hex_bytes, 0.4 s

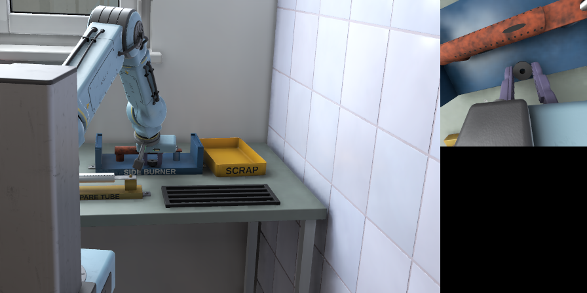R -180 490 1513, -4 86 50, 100 -1 10, 27. Base. Camera 527, 1 28 96, 100 -5 0

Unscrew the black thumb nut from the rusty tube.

7FF7FE8037F280D7F97A6800800800
